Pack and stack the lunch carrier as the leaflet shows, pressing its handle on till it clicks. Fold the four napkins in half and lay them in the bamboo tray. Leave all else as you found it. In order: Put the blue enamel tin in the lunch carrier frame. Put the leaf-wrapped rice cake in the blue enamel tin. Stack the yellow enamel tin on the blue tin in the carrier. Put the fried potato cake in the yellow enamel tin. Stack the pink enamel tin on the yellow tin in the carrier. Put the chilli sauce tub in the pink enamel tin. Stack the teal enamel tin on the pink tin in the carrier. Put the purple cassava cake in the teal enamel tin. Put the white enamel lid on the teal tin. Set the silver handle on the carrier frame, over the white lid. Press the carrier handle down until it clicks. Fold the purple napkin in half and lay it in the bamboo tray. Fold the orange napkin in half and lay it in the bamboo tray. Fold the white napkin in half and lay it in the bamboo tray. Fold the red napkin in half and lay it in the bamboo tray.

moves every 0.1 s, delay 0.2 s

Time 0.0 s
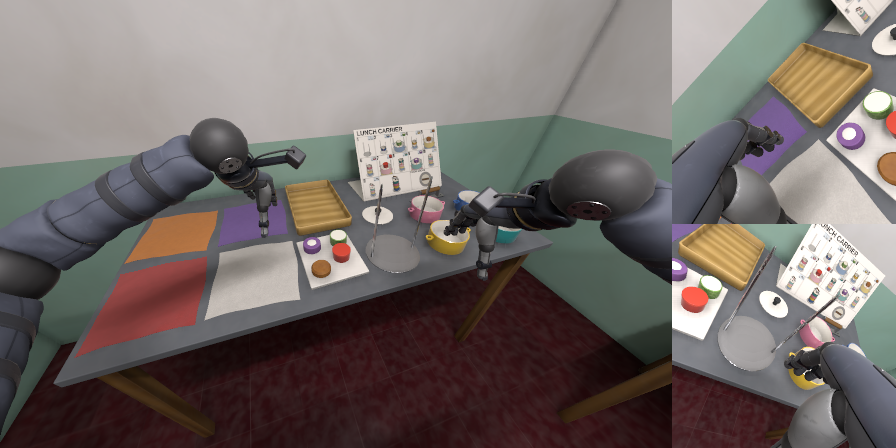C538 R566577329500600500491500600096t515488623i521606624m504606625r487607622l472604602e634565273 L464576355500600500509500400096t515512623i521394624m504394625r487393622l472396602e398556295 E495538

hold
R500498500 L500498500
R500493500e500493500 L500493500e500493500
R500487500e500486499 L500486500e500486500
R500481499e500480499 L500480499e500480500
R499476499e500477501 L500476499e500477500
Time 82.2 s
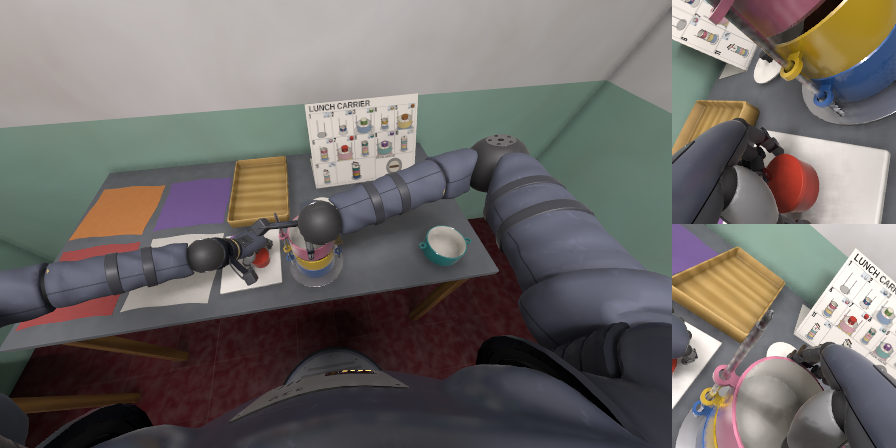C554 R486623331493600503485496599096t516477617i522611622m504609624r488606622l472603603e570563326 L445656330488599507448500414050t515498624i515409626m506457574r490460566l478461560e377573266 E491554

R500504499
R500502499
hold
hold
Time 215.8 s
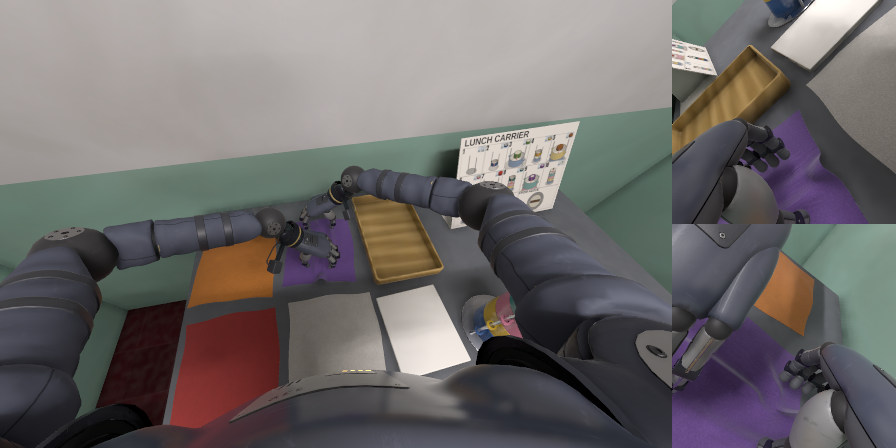C554 R490655359500600500400500497062t515508624i521585625m504585625r488586622l472589609e575583320 L491655324500600500400500497056t515488625i521418625m504418625r488417622l472415609e401580291 E491554

R500503500l500501499 L500504500
R500506500l500500499 L500506500
R500507500 L500507499
R500508500 L500508499
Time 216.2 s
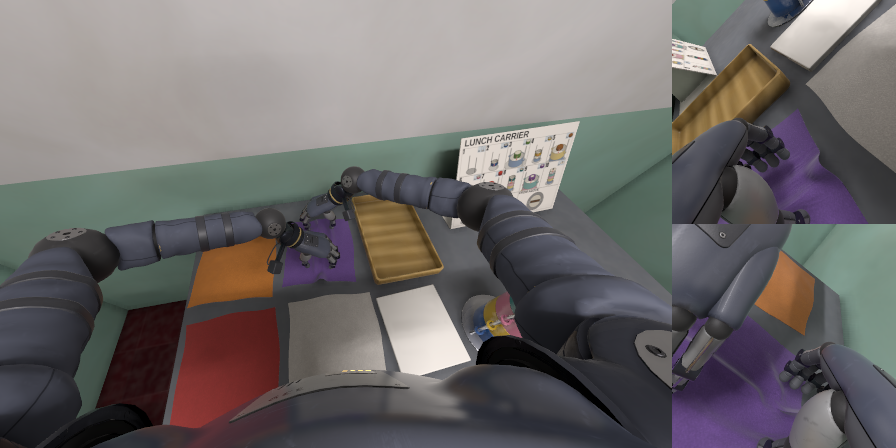C554 R489657359500600500400500497062t515508624i521585625m504585625r488586622l472588609e574584319 L491657324500600500400500497056t515488625i521418625m504418625r488417622l472415609e402581291 E491554

R500507500 L500508500
R500506500 L500507500
R500506500500500499500e498499501 L500505500e502498501
R500505499 L500505500e502499502
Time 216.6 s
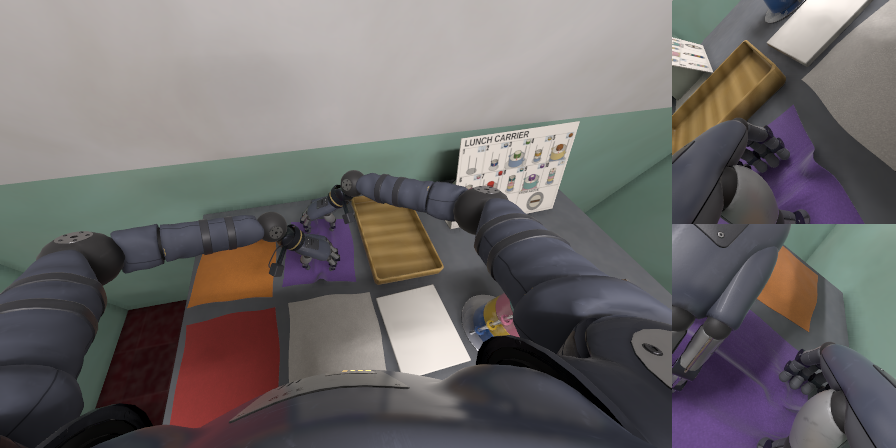C554 R489660359500600500400500497062t515508624i521585625m504585625r488586622l473588609e573586319 L491660324500600500400500497056t515488625i521418625m504418625r488417622l472415609e402583290 E491554

R500504500 L500504501
R501505500m500501500 L499504500
R501505500 L499505500
R501506500 L499506500t500500499m500499500
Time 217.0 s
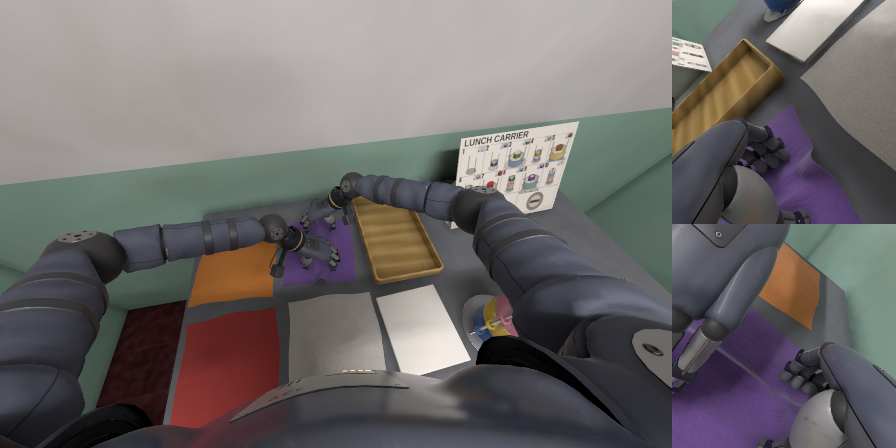C554 R489661359500600500400500497062t515508624i521585625m504584625r488586622l473588609e573585320 L491661324500600500400500497055t515489625i521418625m504419625r488417622l472415609e403582291 E491554

hold
Rm500502501 Lm500498501
Ri501501500 Lt500499500
R501506500500500499500 Lm500497501
Lt500498500
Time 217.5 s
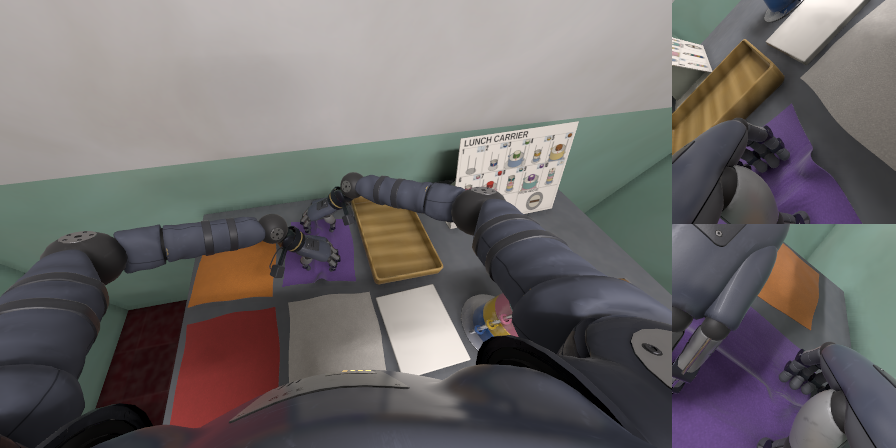C554 R489661360500600500400500497062t515508624i521585625m504584625r488586622l473588609e573586320 L491661324500600500400500497056t515490624i521418625m504419625r488417622l472415609e403583291 E491554

Rt500503500i500499500m500501500r500496500l500496501 Li500500501m500499501r500503500l500503500
Rm500500501r500499500l500499501 Lt500493500i500503500m500501500r500507500l500507500
Lt501488500i500506500m500502500
Rr500501500l500501500 Lt501486499i500507499m500503500
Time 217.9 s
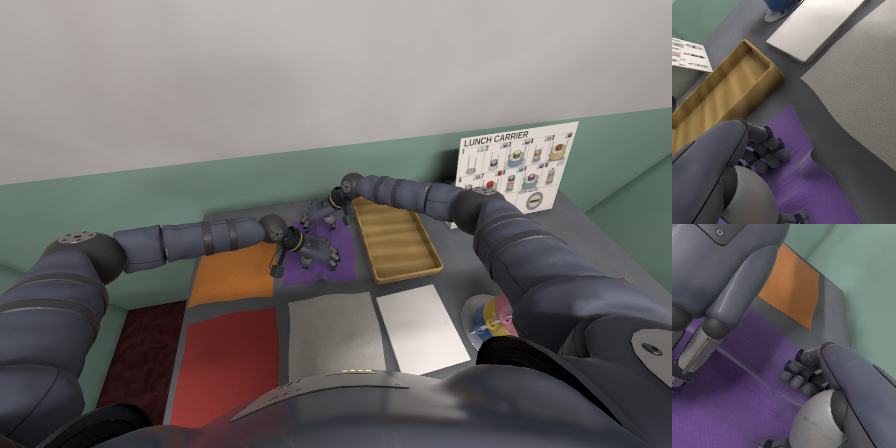C554 R489661360500600501400500497062t515508624i521585625m504584625r488584622l472586609e573586320 L491661324501600500400501497055t515489624i521419625m504419625r488418622l472417609e403583291 E491554

Rr500497500l500497500 Lt501485499i500508500m500504500r500502500
Rt500508500i500496500m500498500r500494500l500494500 Lt501483497i500510499m500505499r500502500l500502500
Rt501515499i500493500m500496500r500495500 Lt501489499m500506500r500504500l500504500
Rt501520499i500490500m500495500 Lt500497500m500505500r500505500l500505500
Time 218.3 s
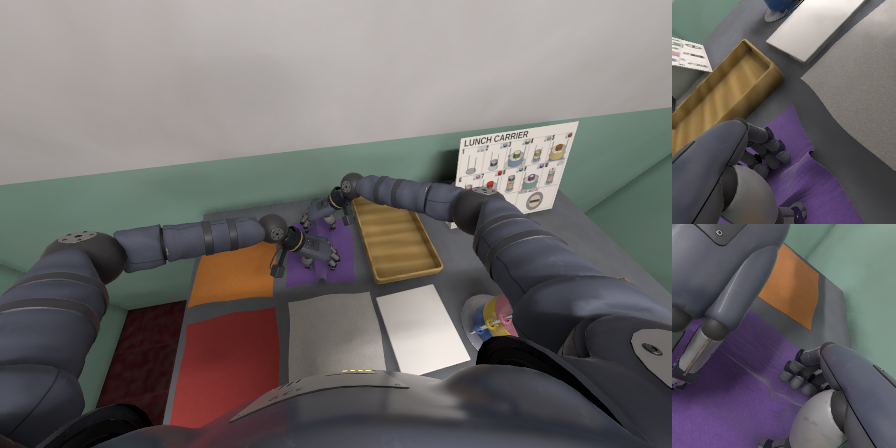C554 R489661360500600501400500497061t515508624i521584625m504584625r488581622l472583610e573586319 L491661324501600500400501497037t516475623i521423625m504422625r488424622l472422609e403583291 E491554

Rt501519498i500492499m500493499r500498500l500498500 L496505500500500502500t500502501i500505500r500504500l500504500
Rt501516498i500492499m500492499r500496500l500496500 Lt499505501i500504500m500501500r500501500l500501500
Ri500493499m500491499r500494500l500495500 Lt499507501i500502500r500497500l500497500
Rt500507499i500496500m500494500r500494500l500495500 Lt499508501i500501500m500498500r500495500l500495500
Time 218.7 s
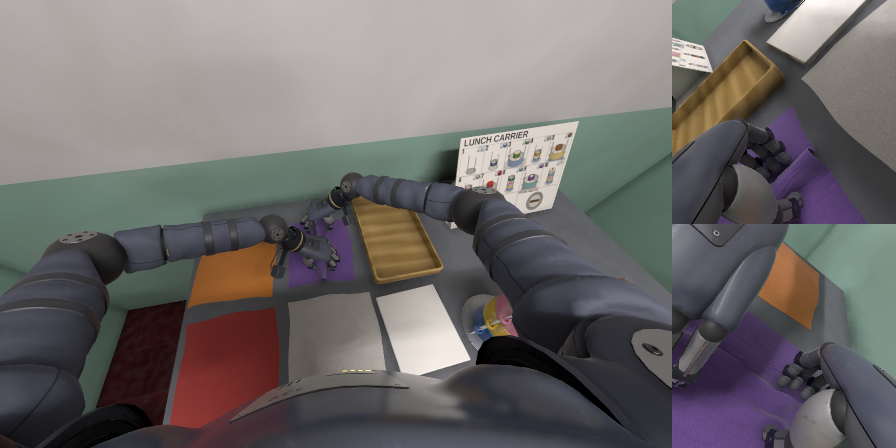C554 R489661360500600501400500497041t516522624i521575625m504580624r488577622l472579610e573586320 L491661324500600501400500497033t516473623i521424625m504426625r488429622l472427609e403583291 E491554

Rt499500500l500496500 Lt500505501i500503501m500500501r500498500l500497500
Rt499496501i500499501r500499500l500499500 Lt500505501
R502505500t499493502i500500501m500499501r500501500l500501500 Lt500502500i500504500m500503500r500502500l500502500
Rt500492502i500501501r500502500l500503500 Lt500496500i500503500m500501500r500504500l500505500
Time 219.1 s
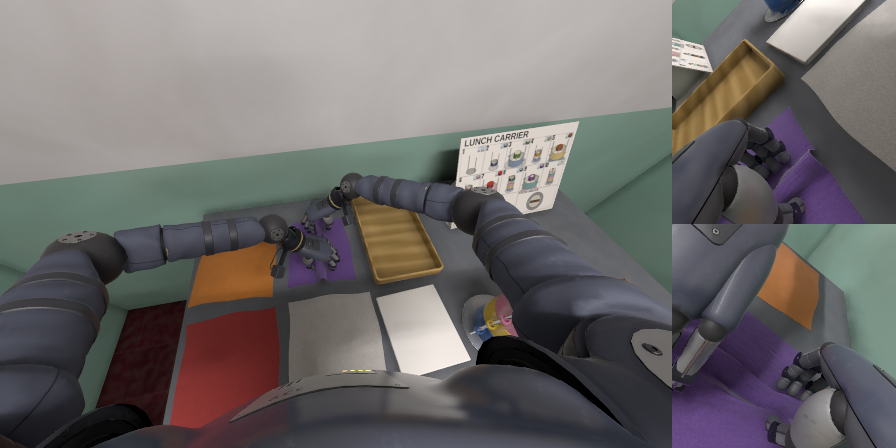C554 R489661360500600500400500497030t516529623i521573625m504574624r488572622l472574610e573586319 L491661324500600500400500497039t515478624i521423626m504425625r488425622l472423609e403583291 E491554

R502506500500500498500t500495501i500499500m500498500r500501500l500500499 Lt501488498i500506499m500502499
R502506500t500502500i500498500m500499500r500496500l500495500 L497506501t501483496i500509498m500503499
Rt500509498i500495499m500498499r500495500 Lt501485496i500511498m500504499r500502500l500502500
Rt501515497i500492499m500497500 L497506500499500503500m500504499
R502506500499500498500t501514496m500496499 Lt500495500i500511499r500502500l500502500
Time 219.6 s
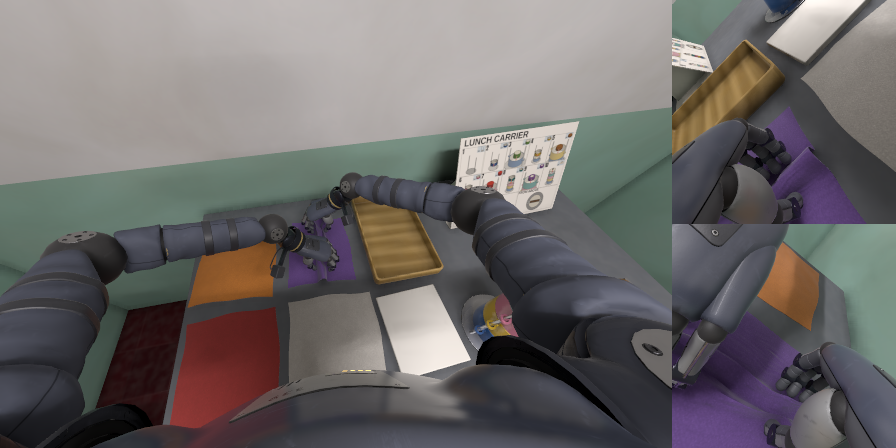C554 R489661360500600501400500497032t515525624i521572625m504573625r488572622l472574609e572586320 L491661324501600500400501497028t516469623i521424625m504428625r488430622l472428609e403583291 E491554

Ri500491499m500496500r500498500l500499500 Lt500497500m500502500r500502500
Rt500502500r500497500l500497500 Li500511499m500502500r500503500l501502500
Rt500496502i500494499m500499500 Lt500498499i499512498m500503500l501503500
Rt499494502i500495499r500498500 Lt500500501i499511498r500503500
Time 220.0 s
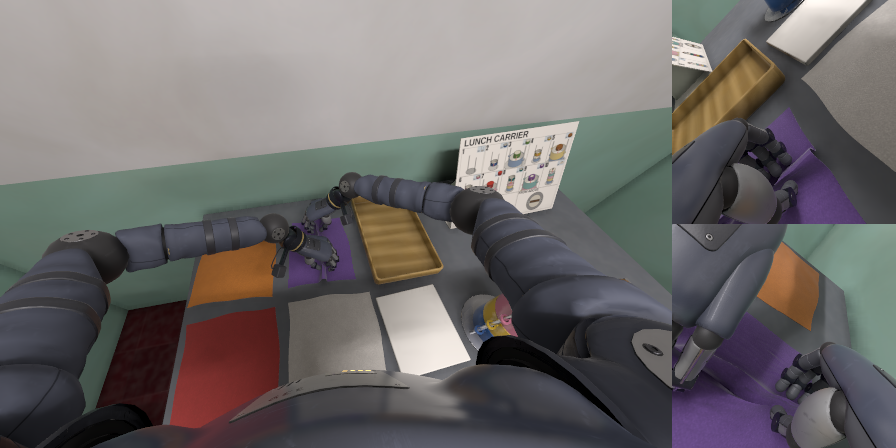C554 R488661359500600500400500497015t516540620i521571625m504569624r488568622l472570610e572586320 L492661324500600500400500497016t516459621i521426625m504432624r488432622l472430609e403582292 E491554

Rt499494502r500498500l500498500 Lt499504502i500508499m500501501l500502500
Rt499495502i500496500m500500501 Ll500502500
Rt500496502m500501501 Lt499505502r500502500l500502500
Rt500497501i500497500 Lt500505501i500505500
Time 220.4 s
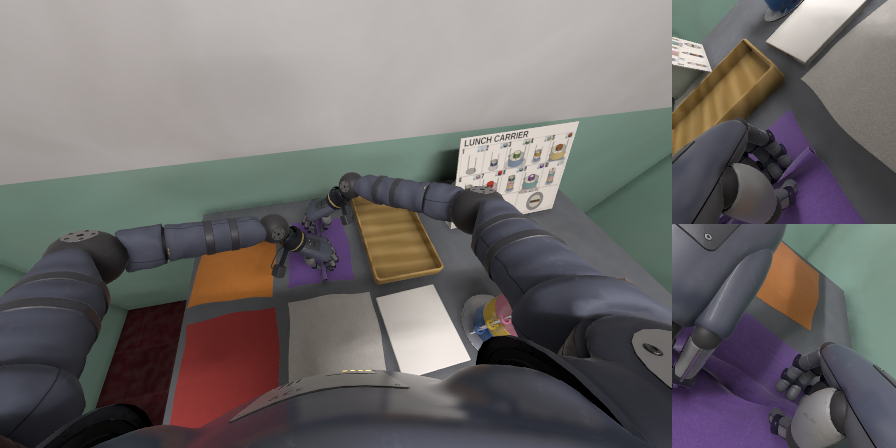C554 R488661359500600500400500497019t516535622i521570625m504568624r488565622l472567610e572586320 L492661324500600500400500497013t516460621i521429625m504434624r488435622l473433609e403583292 E491554

Rr500499500 Ll500501500
Rl501499500 Lt500504501l500501500
Rt500499500 Li500504500
hold
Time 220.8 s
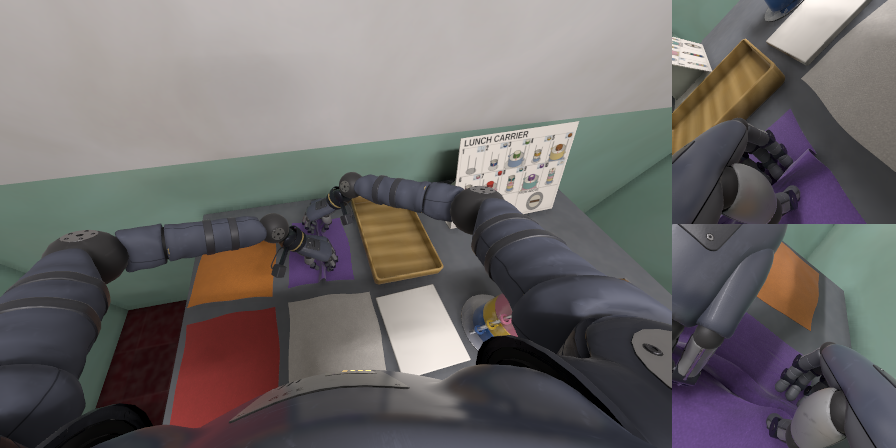C554 R489661360500600500400500497024t515531624i521571625m504569625r488563622l472566610e572586320 L491661324500600500400500497020t516466623i521428626m504434625r488437622l473435609e403582292 E491554

Rt500499500 Lt500507501m500497501r500494500l500494500
Lt500507501l500493500
R503505500t500498500r500501500l500501500 L497505500
R503504500500500497500t500497500m500499500r500503500l500503500 L497504500500500503500t500501500i500507499m500501500r500499500l500499500
R503503500500500496500t500497500r500504500l500504500 L497504500500500504500i500508499m500501500
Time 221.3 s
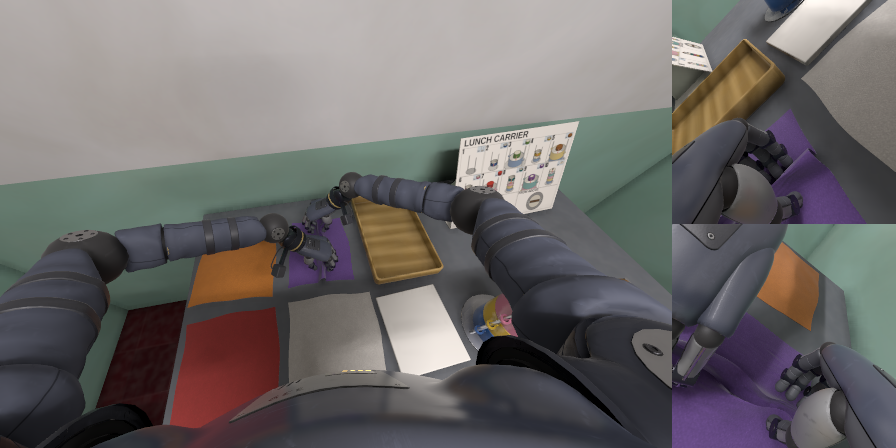C554 R489661360500600500400500497025t515530624i521571625m504569625r488563622l473565610e572586320 L491661324500600500400500497027t515472624i521428626m504432626r488433622l473431610e403582292 E491554

R503503500500499496500t500499501i500499500m500497500r500502500l500502500 L497503500500501505500t500498500i500505499r500503500l500503500
R502503500500500496500t501505499i500496499m500499499r500499500l500499500 Lt500494499i500505499m500501499r500505500l500506500
R502503500500500497500t501512497i500493498m500498499r500498500 L498504500500500503500t500499500i500502500m500501500r500502500l500502500
Rt502517495i500489498m500497499r500498500l500498500 Lt500494498i500505499m500502499r500504500l500504500
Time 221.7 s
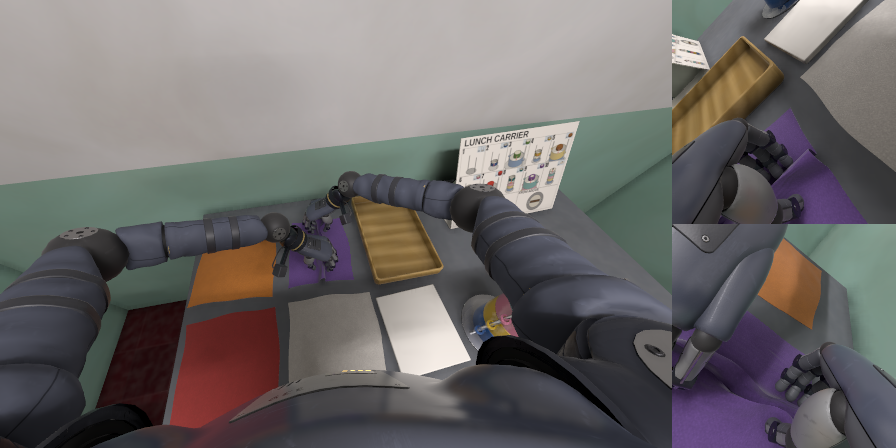C554 R489660359503600500400503497027t515527624i521572626m504568625r488567622l473568610e571584320 L491660324496600500400496497027t515473625i521429626m504433626r488432622l472430610e404581292 E491554

Rt501513496 Lt501489497i499509498m500504499
Rr500499500 Lt501486496i499511498m500504499
Rt500503499i500495499m500498500r500498500l500498499 Lt500504501i500501500m500499501
Rm500498500r500498500 Lt500502501i500502500m500500501r500501500l500501500
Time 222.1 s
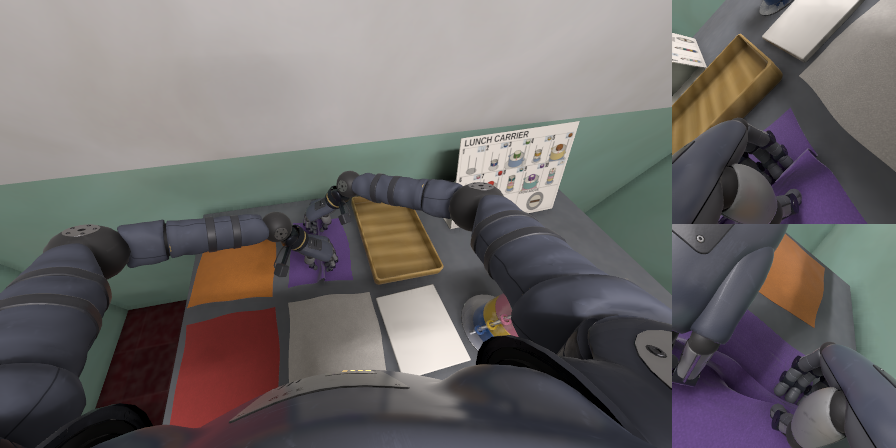C554 R489661359505600500400505497006t517543620i521564624m504564624r488564622l473566610e571584320 L491660324495600500400495497018t516466623i521431625m504435625r488437622l472435610e404581293 E491554

Rt500500501r500498500l500498500 Lt500497499i500504499m500502499r500502500
Rt499498502i500499500r500498500l500498500 Lt499506502i500502501m500500501r500497500l500497500
Rt500502500i500498500m500498500r500498500 Lt499506502i500503501m500501501r500498500l500499500
Rt500504499i500497500m500497500r500498500l500498500 Lt499504501i501500500r500501500l500502500
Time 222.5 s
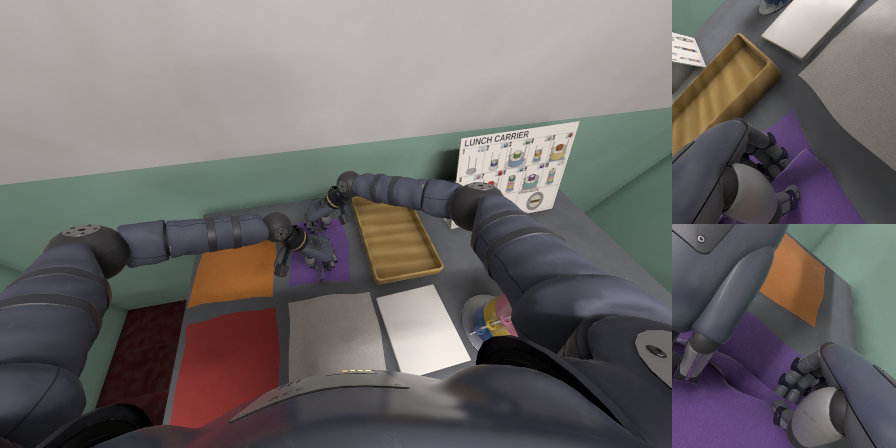C554 R489661359506600500400506497002t517545620i521561624m504563624r488562622l473564609e571584320 L491661324495600500400495497012t516463622i521435625m504437625r488439622l472437610e405581293 E491554

Rt500503499r500498500l500498500 Lt500502501i500502500m500501500r500501500l500501500
Rt500499501i500498500r500498500l500498500 Li500503500
Rt500503499i499496499m500498500r500498500l500498500 Lt500501500i500501500r500503500l500503500
Rt500505498i499495498 Lt501493498i500504499m500503499r500505500l500505500
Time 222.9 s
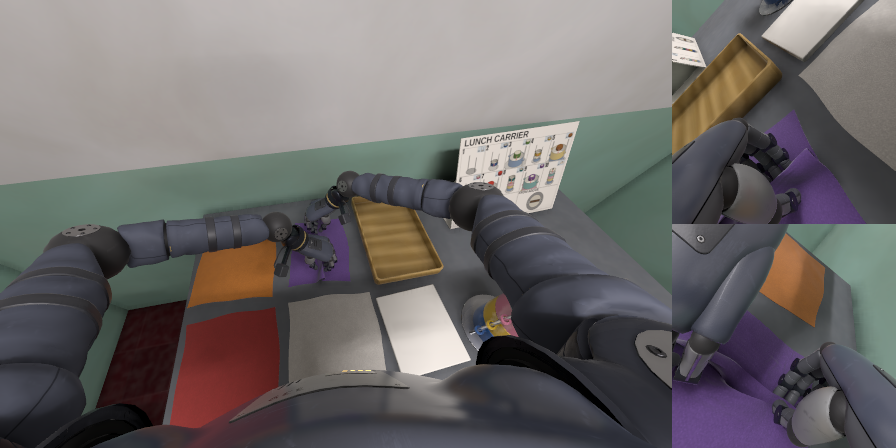C554 R489661359506600500400506497000t516545620i521560624m504560624r488560622l472561609e571584320 L491660324495600500400495497016t515468624i521436625m504437626r488438622l472436610e404581293 E491554

Rt500506498i500494498m500497499r500499500l500499500 Lt500498500i500504500m500501500r500503500l500503500
Rr500499500 Lt500495499i500505499m500501499r500503500l501502500
Rl500499500 Lt501492498i500508498m500502499
Rr500499500 Lt500500501i500502499m500502500r500499500l500499500
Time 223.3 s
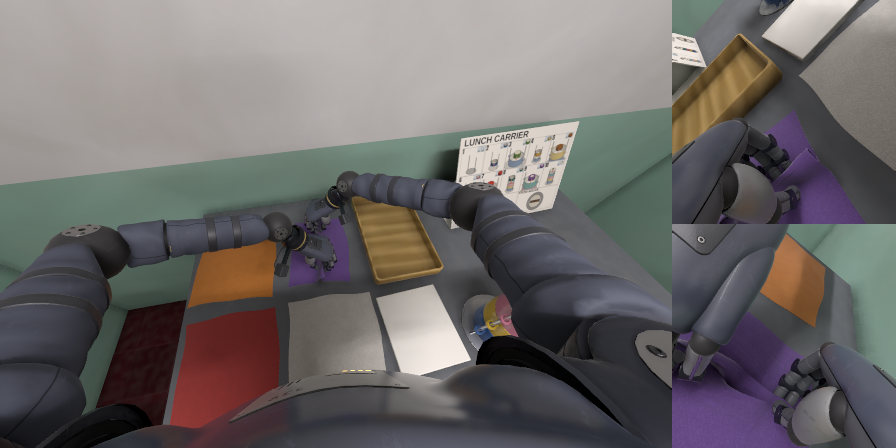C554 R489661359506600500400506497000t516546621i521560624m504559624r488558622l472560609e571584320 L491660324495600500400495497012t515465624i521436626m504439625r488442622l472440610e404581293 E491554

R500502500t501506498 L497503500t499500500i500504499m500500501r500501500l500501500
Lt500495498i500506498m500501499l500502500
Lt501486494i500510497m500504498r500503500l500503500
hold
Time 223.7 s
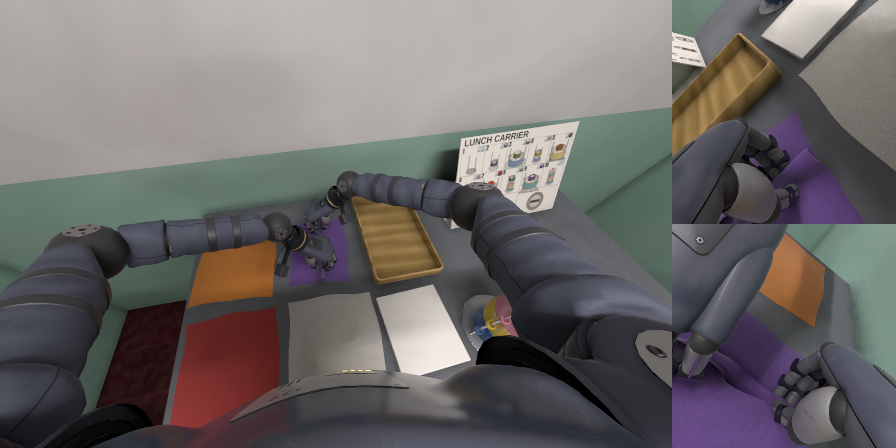C554 R489661359506600500400506497000t516546621i521560624m504559624r488557622l472559609e571584320 L491661324495600500400495497008t515462624i521439625m504440625r488443622l472441610e404581293 E491554

Lt501492497
hold
hold
hold
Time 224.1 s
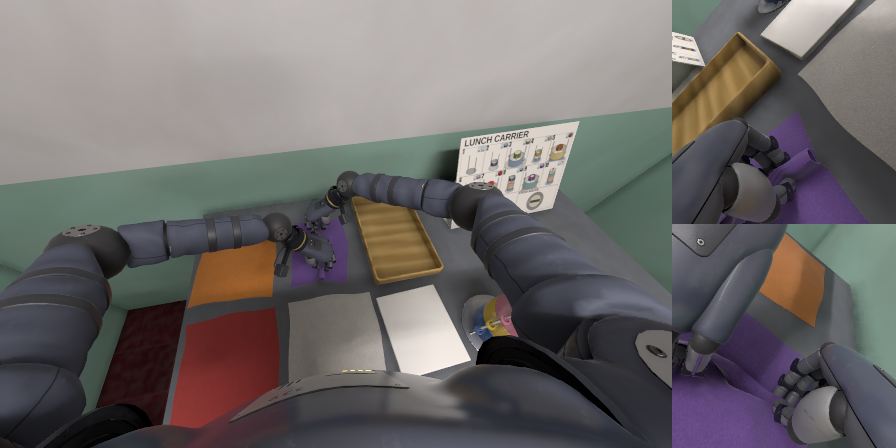C554 R489661359506600500400506497000t516546621i521560624m504559624r488557622l472559609e571584320 L491661324494600500400494497000t515456621i521443624m504442624r488445622l472443610e404581293 E491554

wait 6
R500501500 L499501500
hold
Ri499493498
L499500500
R500500500m500497499
Rl500499500 Li499506498
Rt501507497r500499500
L500499500
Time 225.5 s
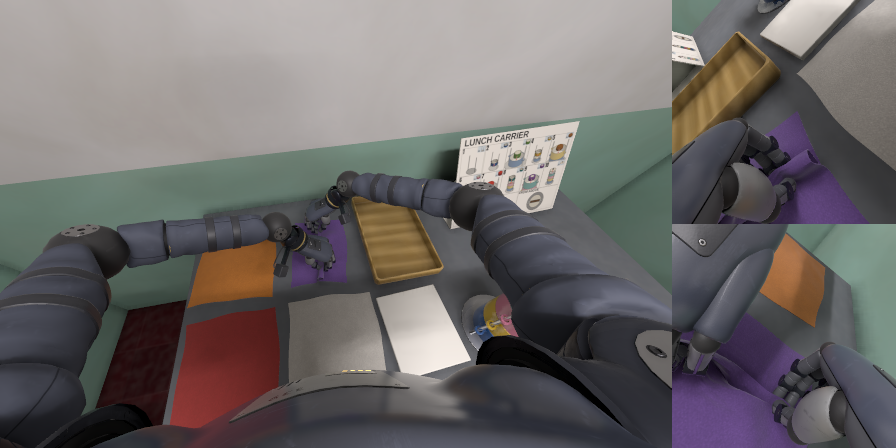C554 R490661359506600500400506497000t516546621i521559624m504559624r488557622l472559609e571584320 L491661324494600500400494497000t515456621i521443624m504443624r488445622l472443610e404581293 E491554

R500499500
L500499500
R500498500 L500498500
R500497500 L501497500
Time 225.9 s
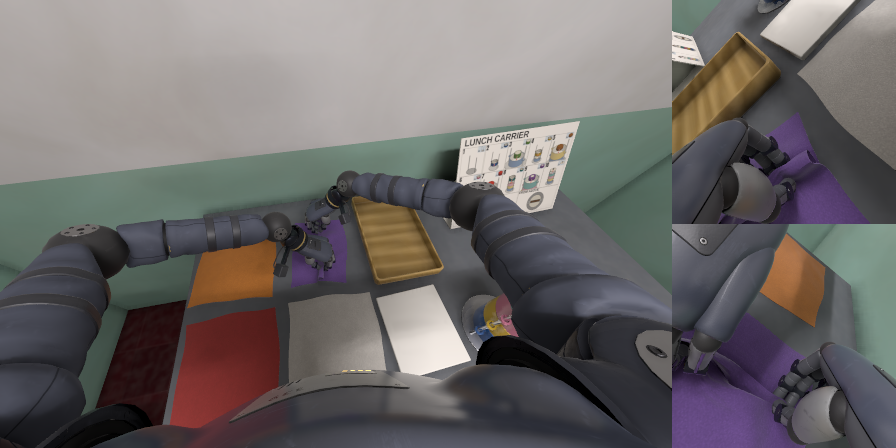C554 R490661359506600500400506497000t516546621i521559624m504558624r488556622l472558609e571584320 L490661324494600500400494497000t515456621i521443624m504443624r488445622l472443610e404581293 E491554

R500497500 L501497500
R500497500 L500497500
R500496500 L500496500
R500495500 L500495500
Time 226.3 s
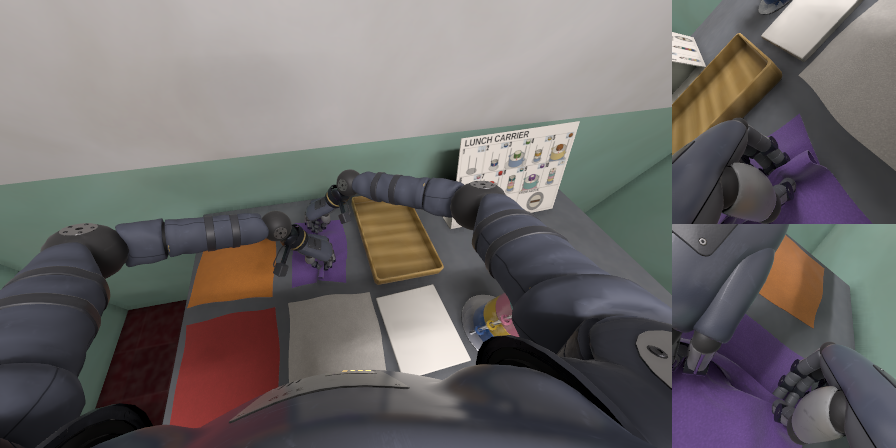C554 R490660359506600500400506497000t516546621i521559624m504558624r488556622l472558609e572583320 L491659324494600500400494497000t515456621i521443624m504443624r488445622l472443610e404580293 E491554

R500494500 L500495500
R500494500 L500495500
R500495500 L500494499
R500495500 L500494499
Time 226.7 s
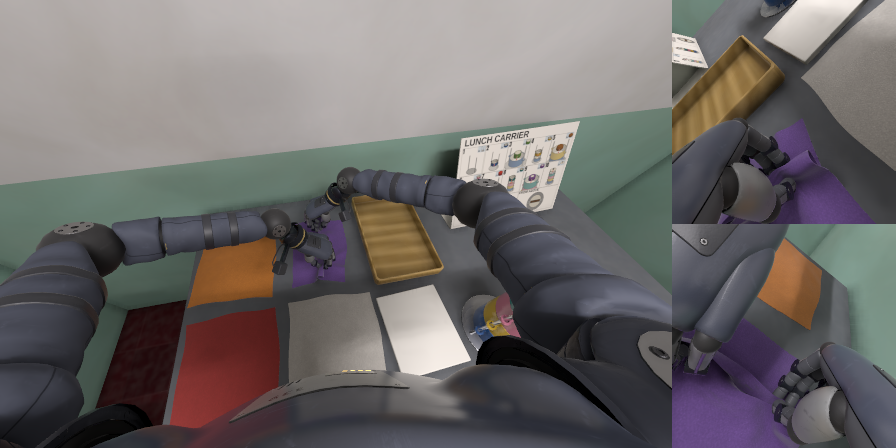C554 R490657359506600500400506497000t516546621i521559624m504558624r488556622l472558609e572582321 L491657324494600500400494497000t515456621i521443624m504443624r488445622l472443610e404579293 E491554

R500495499 L500495500
R500496499 L500497500
R500498500 L500498500
hold
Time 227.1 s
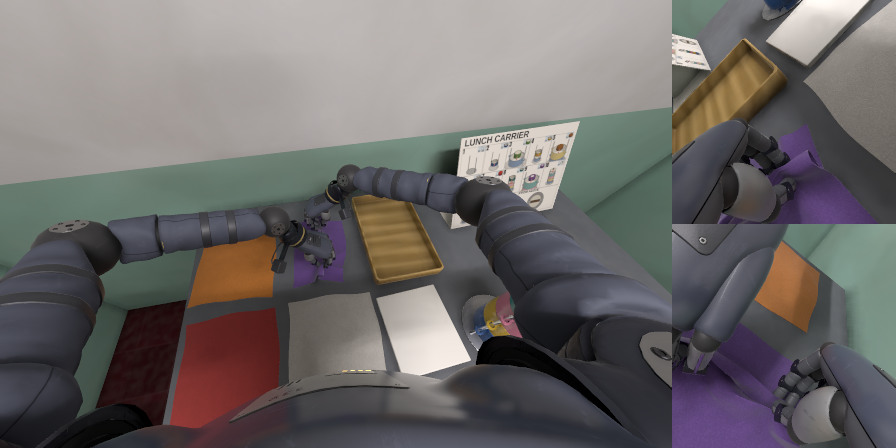C554 R490655359506600500400506497000t516546621i521559624m504558624r488556622l472558609e573581321 L491655324494600500400494497000t515456621i521443624m504443624r488445622l472443610e403578293 E491554

hold
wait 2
R500497500 L500497500
R499494500 L500494500
R500491500 L501491500
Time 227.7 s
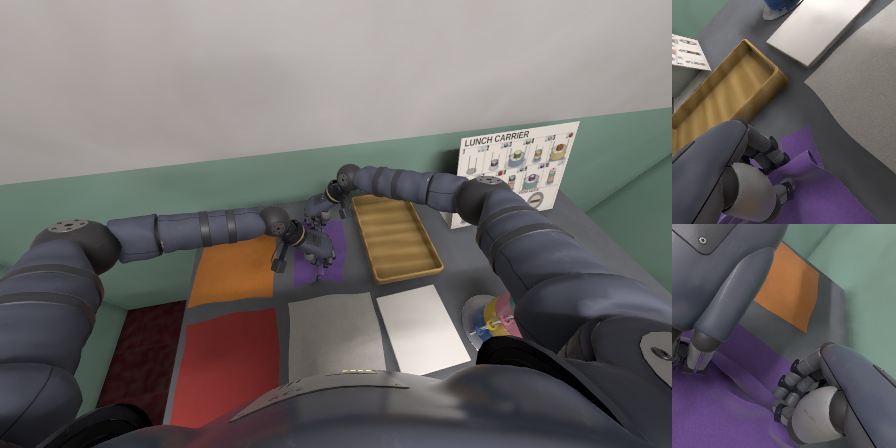C554 R490655359506600500400506497000t516546621i521559624m504558624r488556622l472558609e573581321 L491655324494600500400494497000t515456621i521443624m504443624r488445622l472443610e403578293 E491554

R500489499500499500500 L501490499500499500500
R500489500 L500489500500499499500
R500489500500499501500e503492502 L500489500
R500489500 L501488500500499500500
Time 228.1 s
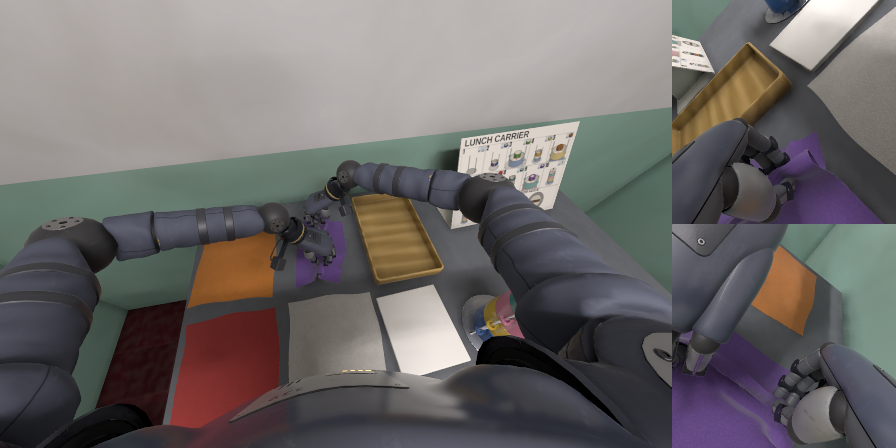C554 R489651359506600500400506497000t516546621i521559624m504557624r488556622l472558609e574579321 L491651324494600500400494496000t515456621i521443624m504443624r488445622l472443610e402576293 E491554

R500489500500499500500 L501488500500499500500
R499488500500498501500 L502488500501499499500
R499487500501498501500 L502488501501498499500
R499487500501498501500 L502487501501498499500e498490502
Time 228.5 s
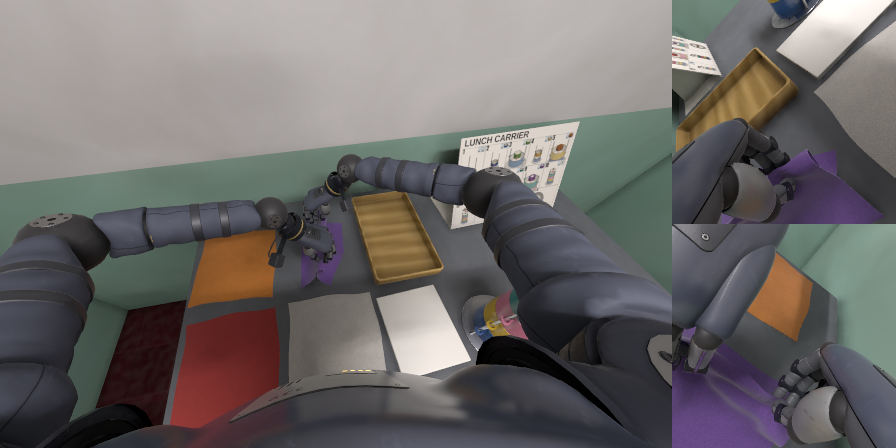C554 R489647359505600501400505495000t516546621i521559624m504557624r488556622l472558609e575576322 L491646324495600500400495495000t515456621i521443624m504443624r488445622l472443610e401574293 E491554

R500487501501498501500 L502487501501497500500
R500487501501497501500 L502487501501497500500
R500487501501497501500 L503487501502498499500
R500487501501498501500 L502487501502498499500
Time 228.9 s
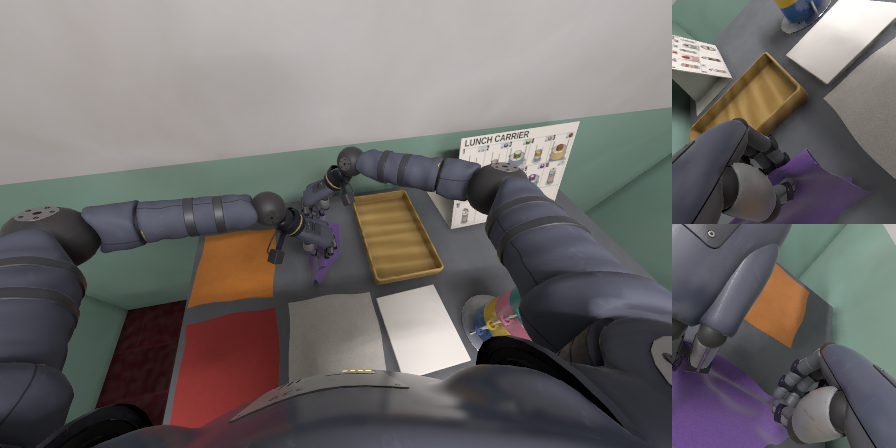C554 R489641359503600502400504492000t516546621i521559624m504557624r488556622l472558609e576574323 L492641324496600502400496492000t515456621i521443624m504443624r488445622l472443610e400570294 E491554

R500487501502498501500 L502488500501498499500
R499489500501498501500 L502489501501498499500
R499492500501498500500 L502492501501498500500
R500496500 L501496500
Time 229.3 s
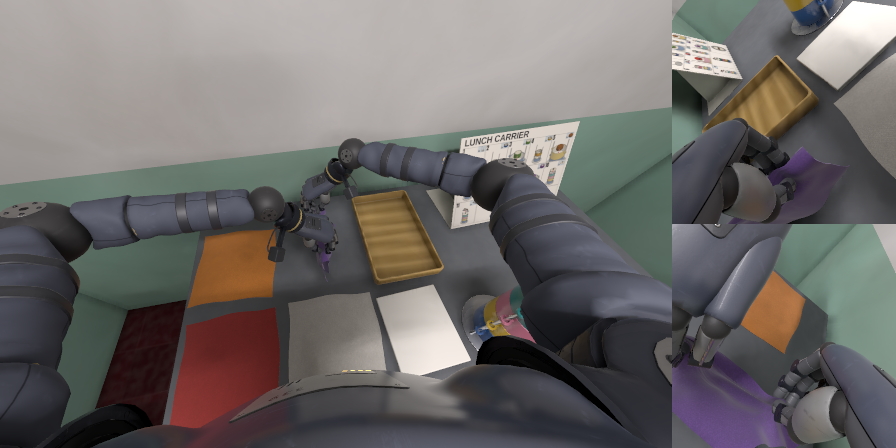C554 R489635360502600505401502488000t516546621i521559624m504557624r488556622l472558609e578572323 L493635325497600504401497488000t515456621i521443624m504443624r488445622l472443610e399568293 E491554

hold
hold
hold
hold
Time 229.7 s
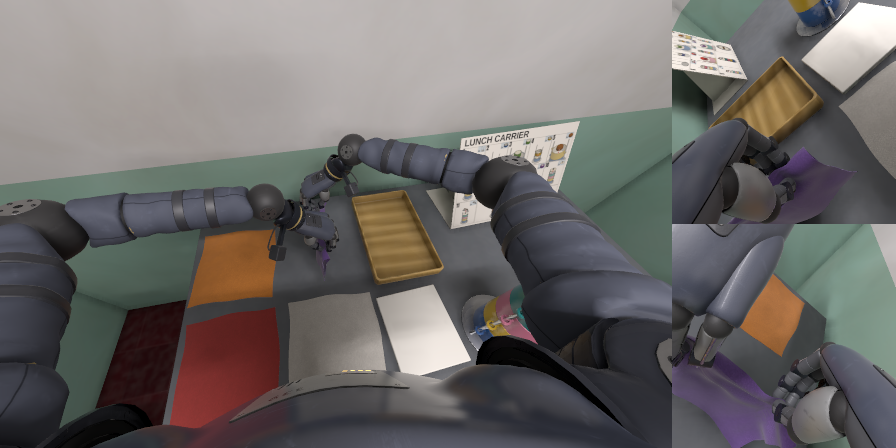C554 R489633360502600505401502487000t516546621i521559624m504557624r488556622l472558609e578571323 L493633325497600505401498486000t515456621i521443624m504443624r488445622l472443610e399567294 E491554

hold
hold
hold
hold
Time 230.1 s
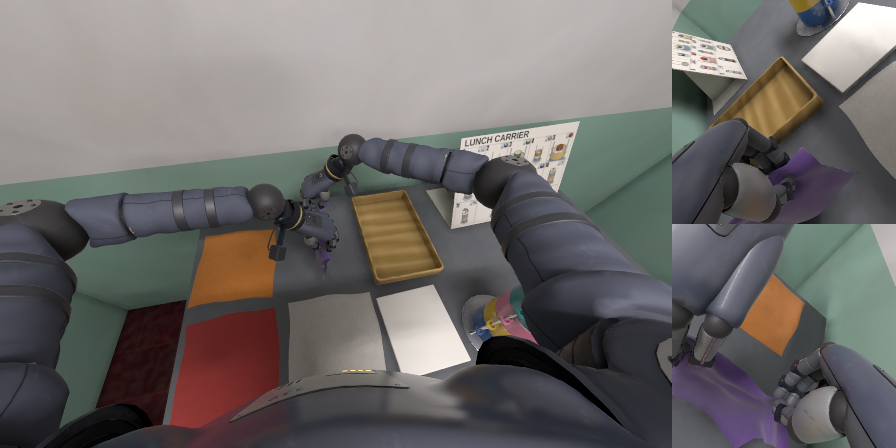C554 R489633360502600505401502487000t516546621i521559624m504557624r488556622l472558609e578571323 L493633325497600505401498486000t515456621i521443624m504443624r488445622l472443610e399567294 E491554

L500499500
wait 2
L500500500
R500499500
R502499501 L502500501
R505499501 L506500501500500499500
R511500503499499500500 L512500502501499498500
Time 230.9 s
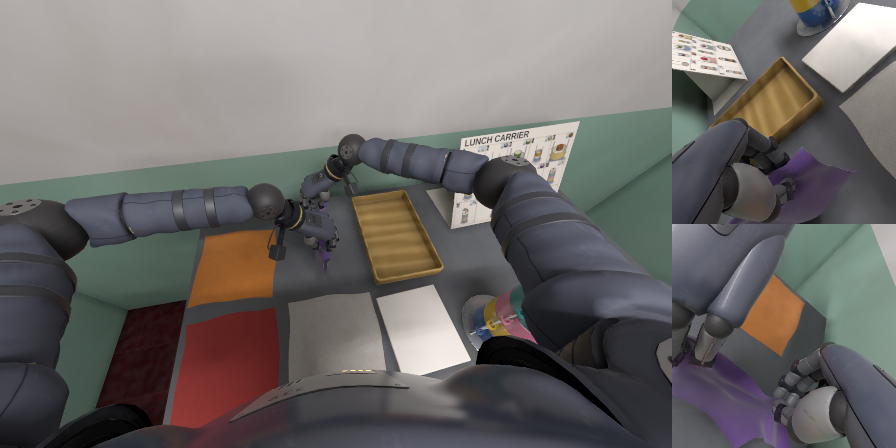C554 R489633360502600505401502487000t516546621i521559624m504557624r488556622l472558609e578571323 L493633325497600505401498486000t515456621i521443624m504443624r488445622l472443610e399567294 E491554

R517500505499499499500e507498499 L517499504501499498500
R522500506499499498500e511494498 L521499505501499498500
R523499506498498499500 L523499506501499498500
R523499506498498499500 L523499506501498497500
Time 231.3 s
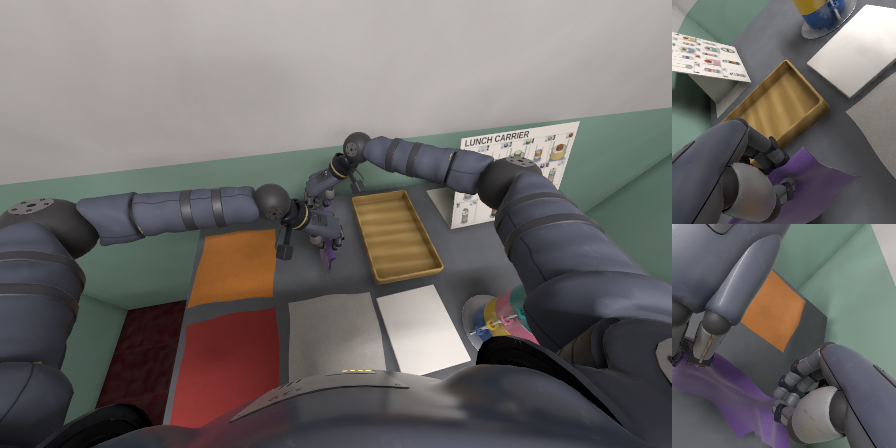C554 R493633361502600505401503486000t516546621i521559624m504557624r488556622l472558609e580571323 L498633326499600505401500486000t515456621i521443624m504443624r488445622l472443610e402568296 E491554

R522499506499499498500 L523499506501498497500
R523499506499499498500 L523499505501499497500
R522499506499499498500 L523500505502499497500e517502508
R522501505499499498500 L522501505502499498500
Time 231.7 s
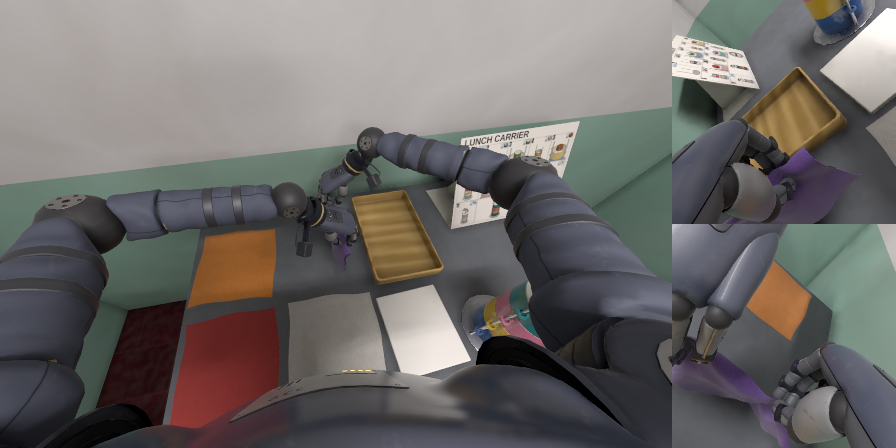C554 R504633364505600502402505483000t516546621i521559624m504557624r488556622l472558609e586570321 L510633329503600507402504483000t515456621i521443624m504443624r488445622l472443610e411571300 E491554

R520501505 L521501505501499498500
R519502504500499499500 L520502504501499498500
R519503503500500498500 L518502504502499498500
R518504503500500498500 L518503503502500498500
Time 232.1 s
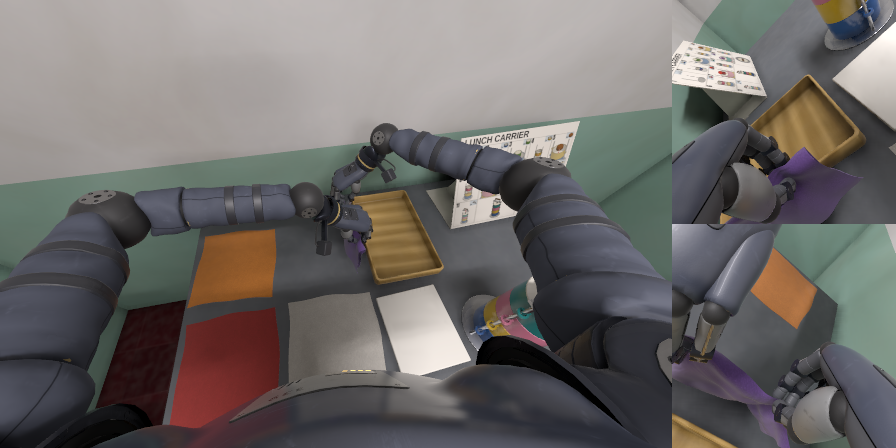C554 R513633366506600501402507482000t516546621i521559624m504557624r488556622l472558609e589570320 L518633331506599508402507482000t515456621i521443624m504443624r488445622l472443610e417571302 E491554

R518505503500500498500e506497498 L518504503502500498500
R517506503500500498500 L518506503502500498500
R515507503 L517507503501500497500
R514508503500500498500 L515507502501500497500
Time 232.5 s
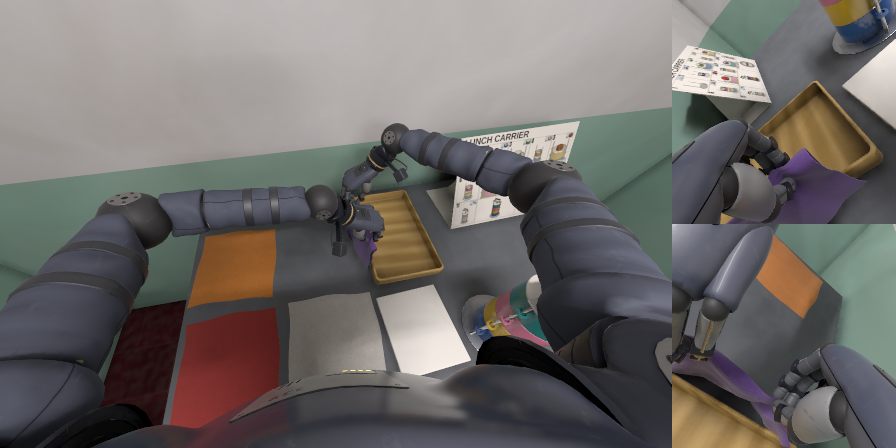C554 R521635368509600501402509482000t516546621i521559624m504557624r488556622l472558609e592569318 L526634333508599511402510482000t515456621i521443624m504443624r488445622l472443610e423574304 E491554

R514508503501500498500 L514507502
R513508502501500498500 L513508502502500498500
R513509502500500498500 L513510502502500498500
R512509502500500498500 L513510501501500497500
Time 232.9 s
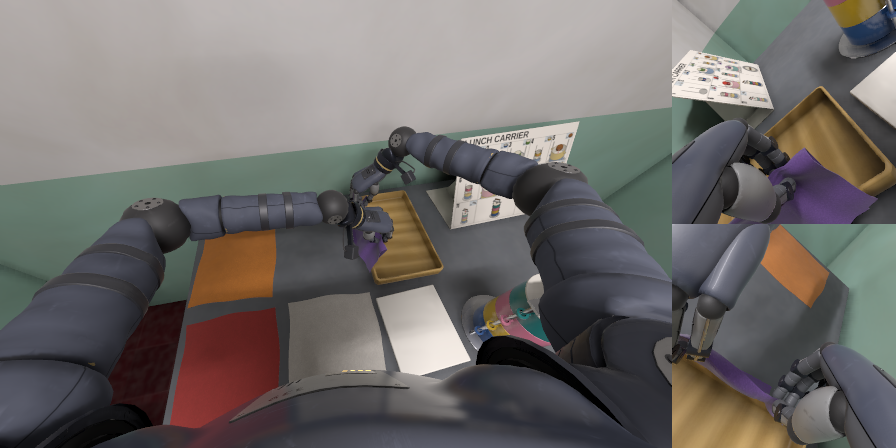C554 R528638369512599502402512482000t516546621i521559624m504557624r488556622l472558609e594570317 L534638334512599512403514482000t515456621i521443624m504443624r488445622l472443610e429578304 E491554

R512510502501500498500 L512510503501499497500
R512510502501500498500 L512509502
R511509502500500498500 L511509502501500498500
R511507502500500498500 L511509502502500498500
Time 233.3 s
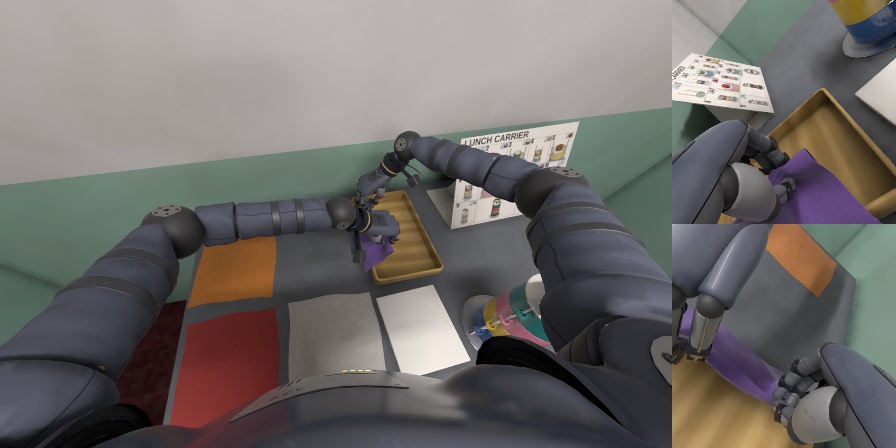C554 R534643370515599503403515482000t516546621i521559624m504557624r488556622l472558609e596572316 L540643336516598514403518482000t515456621i521443624m504443624r488445622l472443610e435583303 E491554

R510507502 L510508501501500498500
R510507502500500499500 L510507502501500498500
R510507501500500499500 L510507502
R510507501501500499500 L510507502500500499500
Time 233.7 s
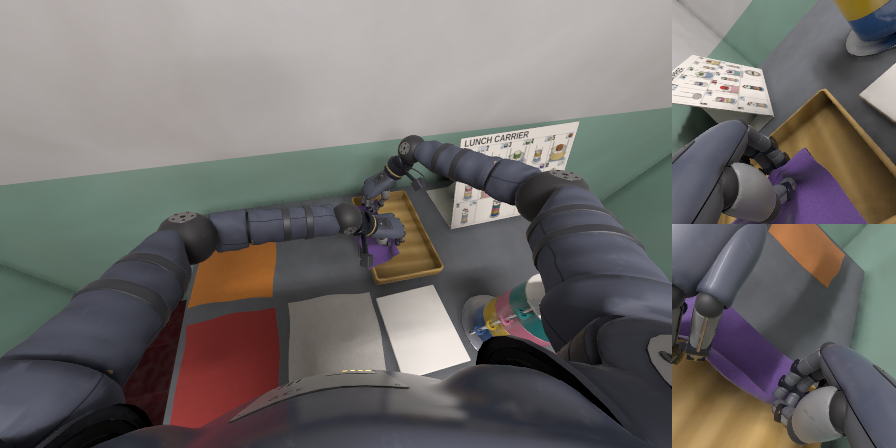C554 R538646371517599503403517482000t516546621i521559624m504557624r488556622l472558609e596573316 L544646336518597515404521482000t515456621i521443624m504443624r488445622l472443610e438586303 E491554

R510507502501500499500 L510507502500500498500
R510507502500500499500 L510507502501500498500e510510496
R509507502500500499500e500499501 L510507501e510513494
R509506502500500499500 L510506501e511511494
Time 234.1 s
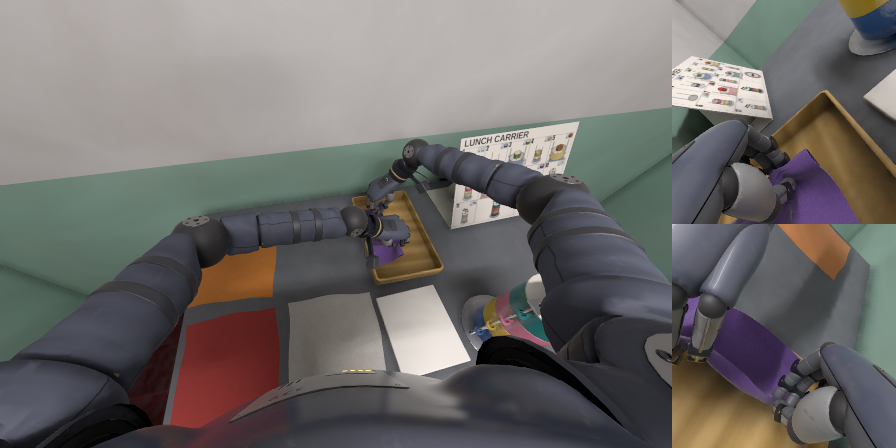C554 R542649372518598504403518482000t516546621i521559624m504557624r488556622l472558609e597574315 L549649337520597516404523482000t515456621i521443624m504443624r488445622l472443610e443588302 E491554

R509505502 L508506502500500499500e510509495
R508505501 L508505502e509509495
R508505501 L508506501e509509495
R508505501 L508505501e510506496
